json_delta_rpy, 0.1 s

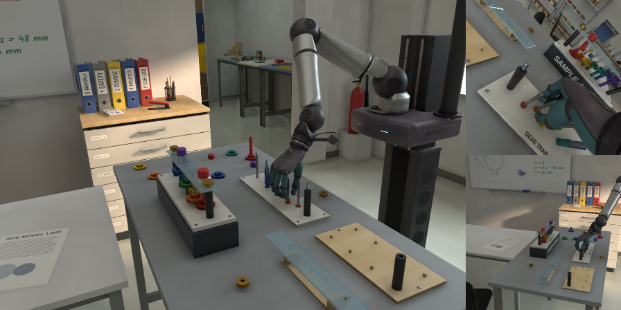R 549 109 45, 0 0 -100, 97 25 0, 21, tips 15 29 124, 21 65 125, 4 65 125, -13 65 121, -28 67 110. Base. Camera 1109 955 532, -39 -86 -34, -91 42 -4

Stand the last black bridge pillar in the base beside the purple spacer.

{"arm": {"position": {"x": 0.5, "y": -0.2, "z": 22.0}, "grip": 0.28, "thumb": {"thumb_x": 0.0, "thumb_y": -4.8, "thumb_z": 0.0}, "index": {"index_x": 0.0, "index_y": 4.9, "index_z": 0.0}, "middle": {"middle_x": 0.0, "middle_y": 4.2, "middle_z": 0.0}, "ring": {"ring_x": 0.0, "ring_y": 5.0, "ring_z": 0.0}, "little": {"little_x": -0.1, "little_y": 4.9, "little_z": 0.0}}}
